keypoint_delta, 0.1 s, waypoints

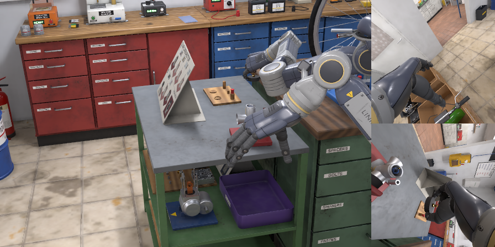R 249 666 1865, -3 78 63, -100 1 -5, 28, tips 14 16 125, 15 74 125, 7 44 66, -10 42 59, -22 41 53. L 133 490 877, -6 100 7, 100 7 -3, 96, tips 15 12 123, 21 -106 124, 4 -106 125, -13 -107 122, -28 -104 102. Base. Camera 900, -2 42 91, 100 4 0

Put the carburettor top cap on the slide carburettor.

R517515450433500501468499483t500507499i501493499m500500500r500499501l501499501 L500500500500500500500500500 B500500500
